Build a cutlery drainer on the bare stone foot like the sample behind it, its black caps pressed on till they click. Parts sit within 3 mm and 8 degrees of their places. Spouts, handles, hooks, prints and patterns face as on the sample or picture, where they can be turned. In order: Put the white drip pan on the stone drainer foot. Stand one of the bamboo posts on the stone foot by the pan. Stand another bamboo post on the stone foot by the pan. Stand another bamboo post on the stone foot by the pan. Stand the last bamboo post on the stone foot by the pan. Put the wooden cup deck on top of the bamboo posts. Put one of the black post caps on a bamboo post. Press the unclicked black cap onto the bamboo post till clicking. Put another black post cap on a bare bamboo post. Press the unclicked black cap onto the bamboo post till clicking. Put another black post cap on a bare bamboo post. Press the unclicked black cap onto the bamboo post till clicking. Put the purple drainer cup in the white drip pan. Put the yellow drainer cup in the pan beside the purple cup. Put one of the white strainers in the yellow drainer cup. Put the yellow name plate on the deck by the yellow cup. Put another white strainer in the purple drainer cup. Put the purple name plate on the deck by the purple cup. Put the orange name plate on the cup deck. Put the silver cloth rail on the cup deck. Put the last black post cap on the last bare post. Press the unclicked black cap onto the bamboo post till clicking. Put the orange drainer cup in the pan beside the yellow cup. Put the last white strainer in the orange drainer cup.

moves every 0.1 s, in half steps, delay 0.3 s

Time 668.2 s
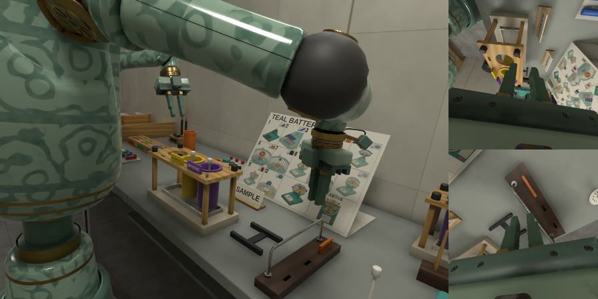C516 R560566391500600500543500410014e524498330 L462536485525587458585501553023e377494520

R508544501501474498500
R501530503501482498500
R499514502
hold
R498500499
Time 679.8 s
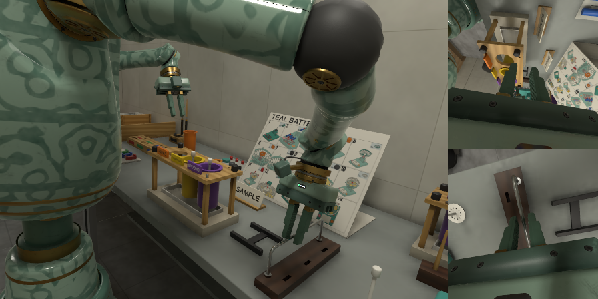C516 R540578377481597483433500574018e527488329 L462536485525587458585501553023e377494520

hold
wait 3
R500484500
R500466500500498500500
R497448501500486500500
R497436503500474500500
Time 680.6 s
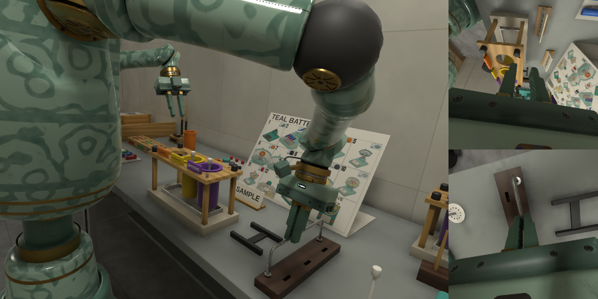C516 R540578377481597483433500574005e527487329 L462536485525587458585501553023e377494520

R493434510500466500500
R488436519500462500500
R479440528500462500500
R472442536500462500500
R465446546500460500500
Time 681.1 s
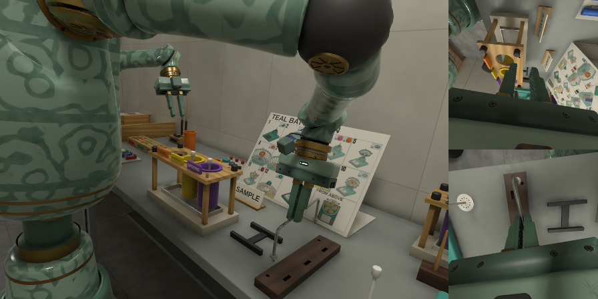C516 R539563379485597480419500559005e527482326 L462536485525587458585501553023e377494520

R459450556499460502500
R452456567499462502500e517478562
R447458573500462500500
R443462578500462500500
R440466581500462500500
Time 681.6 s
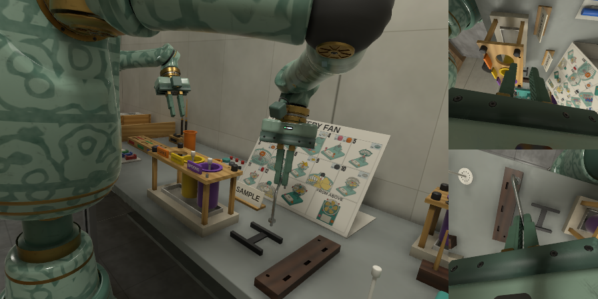C516 R530549391493597476404500527005e530477336 L462536485525587458585501553023e377494520

R440470581500462500500
R440472581502462501500
R438472585502464501500
R437474586500466500500
R439482583500464500500
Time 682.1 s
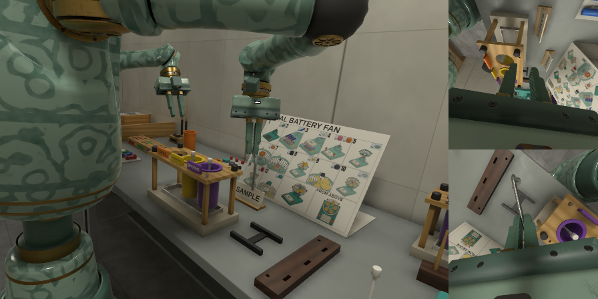C516 R516540412503597474400501492005e532472360 L462536485525587458585501553023e377494520

R443488578502462501500
R456496564502462501500
R466504551502462501500
R476516536502464501500
R484522523502466501500e488536523
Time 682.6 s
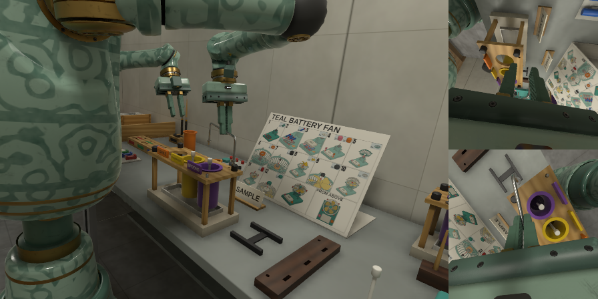C516 R499535435512597477410500456005e526470385 L462536485525587458585501553023e377494520

R493520512502474501500
R497516503500484500500
R500508500501492498500
hold
hold
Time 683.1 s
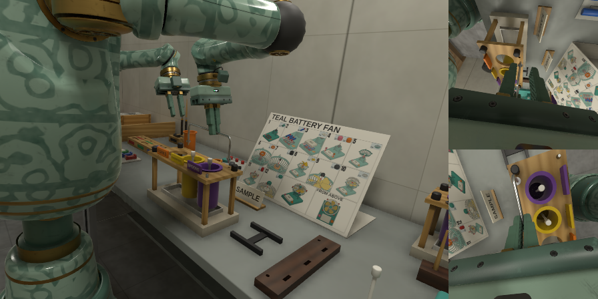C516 R496540441517597481425500434005e523477390 L462536485525587458585501553023e377494520

R499506497
R499512497
R498516499
R498516499
R498518499
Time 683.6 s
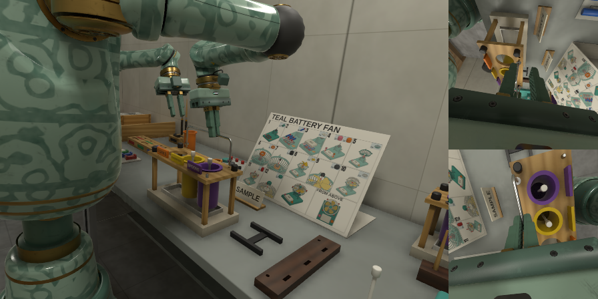C516 R496541441518597481426501433005e523478390 L462536485525587458585501553023e377494520

R498518499502500501500
hold
R498510499
hold
hold
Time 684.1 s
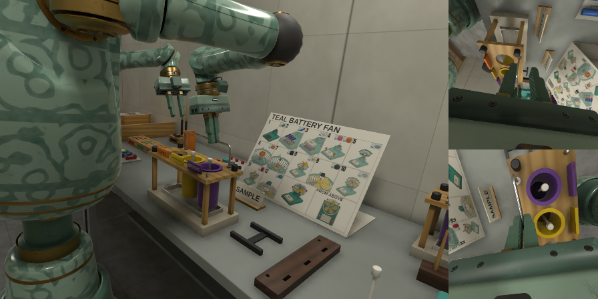C516 R495544441518597482426501433005e523480390 L462536485525587458585501553023e377494520

R501504498 L500488500
R501502498499500502513 L500474500
R501500498 L502456501
R499498497 L501444498
R499488497 L499450497
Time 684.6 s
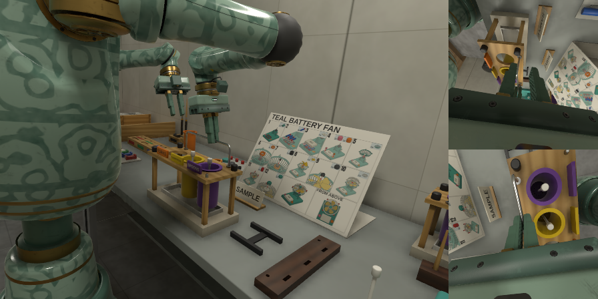C516 R495544442518597482426501433007e523480391 L462534485525587458585501553023e377493520

R498476499 L498466499
R500454500 L500484500
R500434500 L500494500
R498426499
R498428499e499448497
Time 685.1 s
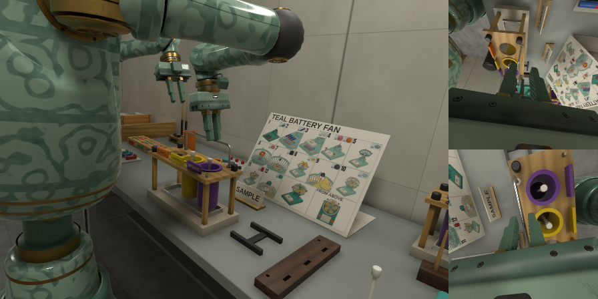C516 R495539441517597482426501433018e523476390 L462524485526587458585501553023e378487521

R500444500e499466497
R501466498
R500482500
hold
hold
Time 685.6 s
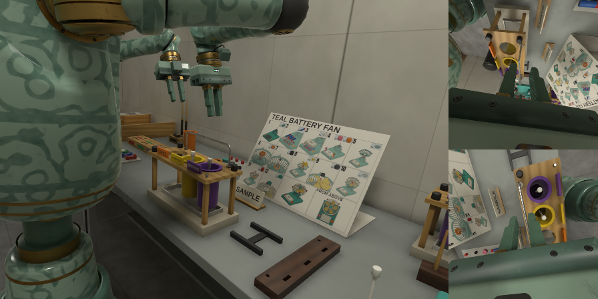C516 R495524441517597482426501433018e523465389 L462524485525587458585501553023e378488521

hold
B500501497
B500503489
B500506478
B500510467
B500513456
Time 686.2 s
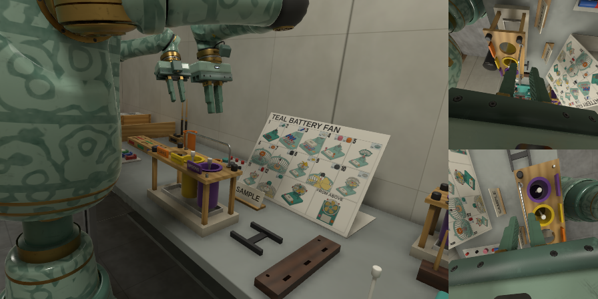C516 R495523440517597482425501434018e523464389 L463524485525587457585501552023e380488522

B500516445
B500518436
B500520430
B500522426
B500523422
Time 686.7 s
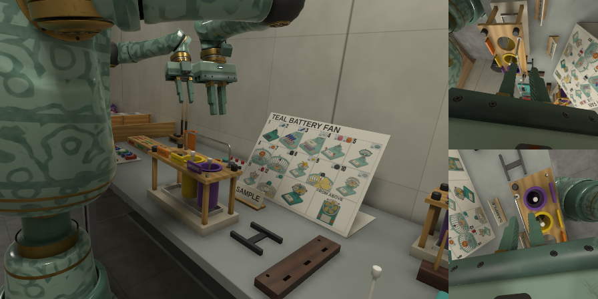C516 R498523431514597479416501445018e516464374 L472524480518587454592501539023e398488530

B500523419
B501523421
B501522423
B500521428
B500520432
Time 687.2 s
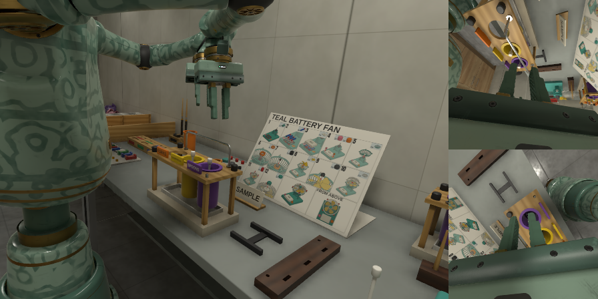C516 R498523413508597476404501471018e499464353 L487524467505587451599501511023e431488536

L498498499 B500518440
B500515448
B500512458
B500509469
B500505481
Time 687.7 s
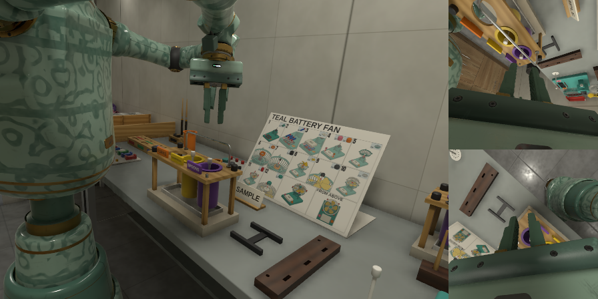C516 R494523397501597475400501497018e481464340 L497524452492587451599501485023e458488534

R498500499
hold
hold
hold
R500488500 L501494503500494500506
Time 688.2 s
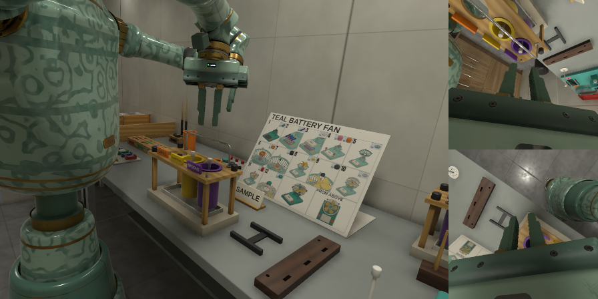C516 R492523393500597475400501504018e476464337 L499524448489587452598501479023e465488532

R498474499 L504488506500488500500
R498456499 L515482521500478500500
R497446501 L527478544500470500500
R499450502 L542476570498466499500
R499466502 L552480587498468499500
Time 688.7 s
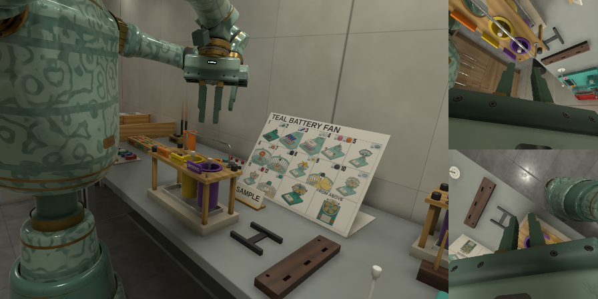C516 R492520393500597475400501504018e476460337 L500522449491587451599501484029e464486534

R498484499 L556486598500472500500
R498494499 L558488600501476498500
L558492598501476498500
L558492600500472500500
R500500500 L556494598500470500500
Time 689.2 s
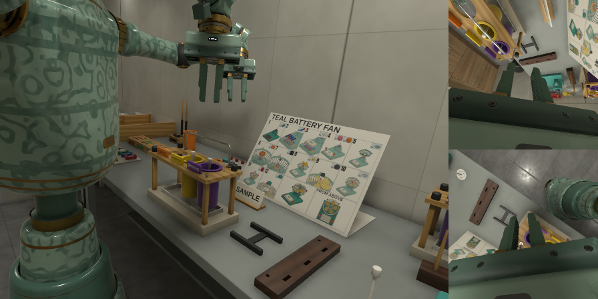C516 R492511393500597475400501503018e474454337 L513517469505587450599501512029e455483542

L559494601501468498500
L559498601501466498500
L559504601501464498500
L556516593501462498500
L552530587501460498500
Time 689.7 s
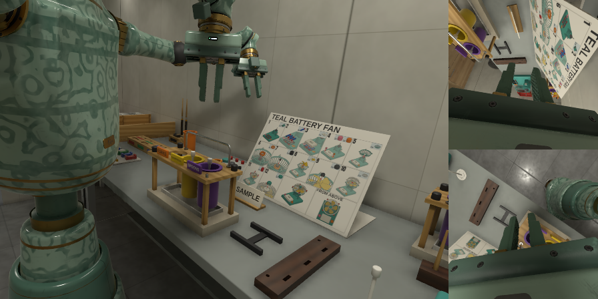C516 R492511393500597475400501504018e474454337 L529516496519586453593500538029e452481545

L544544575500460500500
L539558566500460500500
L532574553501460498500
L524588541501460498500e493520501
L516602529501460498500
